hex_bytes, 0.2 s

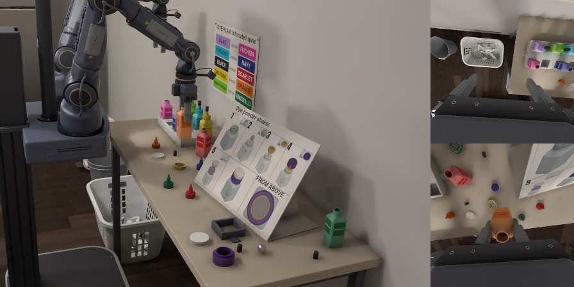R -73 533 1632, 0 100 -1, 34 -1 -94, 43. L -231 429 2308, 0 100 0, 39 0 -92, 110. Base. Camera 1582, 2 36 93, 100 -6 0

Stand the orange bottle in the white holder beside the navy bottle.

8DD5707FE8067FF7E8A448007FC801800800800000800800800
